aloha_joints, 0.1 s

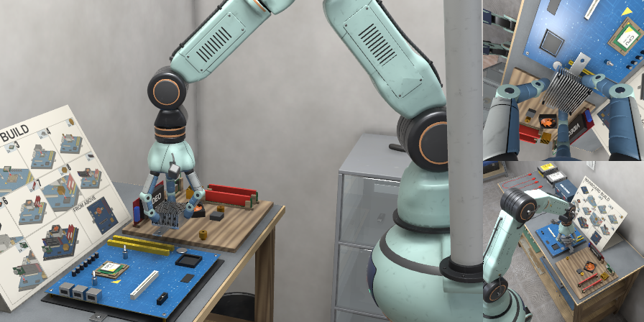R joints -14 24 103 -3 46 20, 465 119 103, 1 -1 -100, 100 -6 1, 58, tips 0 -32 146, 35 20 146, -34 19 146. Torso joints 283. Base. Camera 3 1193 605, 27 -91 -32, -96 -28 0
[-0.250, 0.423, 1.795, -0.056, 0.794, 0.350, 0.41, 0.000, -0.032, 0.146, 0.035, 0.020, 0.146, -0.034, 0.019, 0.146, 0.283, 0.000, 0.000, 0.000]

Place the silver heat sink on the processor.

[-0.321, 0.501, 1.655, -0.060, 0.853, 0.419, 0.31, 0.000, -0.013, 0.138, 0.007, 0.005, 0.135, -0.005, 0.007, 0.135, 0.283, 0.000, 0.000, 0.000]
